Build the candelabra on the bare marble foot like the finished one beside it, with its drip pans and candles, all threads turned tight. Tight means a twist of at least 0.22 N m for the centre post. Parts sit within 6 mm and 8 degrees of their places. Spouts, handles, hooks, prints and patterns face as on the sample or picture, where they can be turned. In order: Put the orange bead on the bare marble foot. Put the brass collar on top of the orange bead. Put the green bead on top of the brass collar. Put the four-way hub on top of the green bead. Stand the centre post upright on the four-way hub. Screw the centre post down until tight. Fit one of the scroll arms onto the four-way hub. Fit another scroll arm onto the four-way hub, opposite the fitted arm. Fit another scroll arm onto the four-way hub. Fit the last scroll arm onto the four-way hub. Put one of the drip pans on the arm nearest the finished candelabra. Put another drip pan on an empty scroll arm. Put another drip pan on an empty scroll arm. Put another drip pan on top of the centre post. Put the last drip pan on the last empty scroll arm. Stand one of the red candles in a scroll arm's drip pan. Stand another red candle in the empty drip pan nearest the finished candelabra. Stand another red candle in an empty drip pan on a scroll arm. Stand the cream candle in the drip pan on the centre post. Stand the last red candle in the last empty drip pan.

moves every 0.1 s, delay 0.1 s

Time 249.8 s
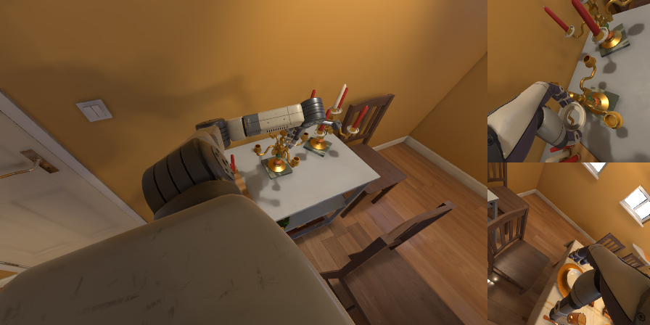C549 R635569194501600502590498543096t515488623i521606624m504606625r487607622l472604602e577559117 L555627397481598495479491403051t514487624i524421625m507421625r490458556l478458551e478592362 E566550

L536509544501510493500
L536513543501510493500
L536515543501510493500
L535516541501509493500
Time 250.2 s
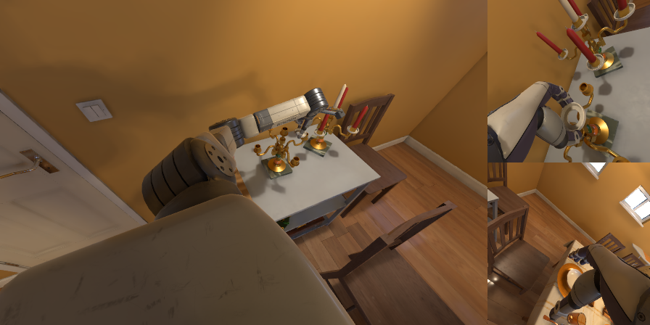C549 R635569194501600502590498543096t515488623i521606624m504606625r487607622l472604602e577559117 L569631414489599497466493406051t514487624i524421625m507421625r490458556l478458551e490592361 E566550

L533518539501509493500
L524521528501506495500t502485498r500499500
L514524516501504497500
L506518506
